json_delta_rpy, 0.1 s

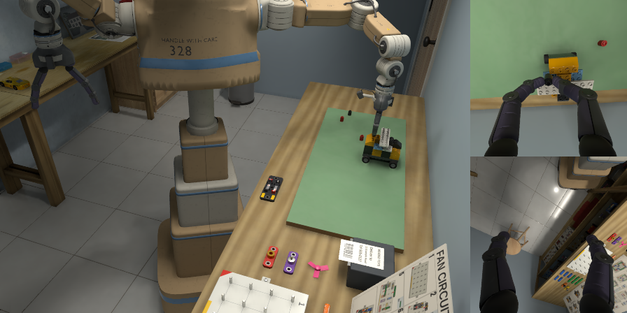R 402 -369 435, 0 0 -100, 0 100 0, 126, tips 0 -74 146, 0 74 147. L 232 609 162, 2 -1 -100, -85 53 -2, 10, tips 0 13 146, 0 -13 146. Base. Camera 1369 -84 892, -81 13 -57, 16 99 0

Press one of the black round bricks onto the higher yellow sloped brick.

{"right": {"position": {"x": 0.5, "y": -0.3, "z": -0.3}}, "left": {"position": {"x": -1.0, "y": 1.4, "z": -1.5}, "rotation": {"roll": 0.0, "pitch": 0.0, "yaw": 0.6}, "grip": 0.00}}
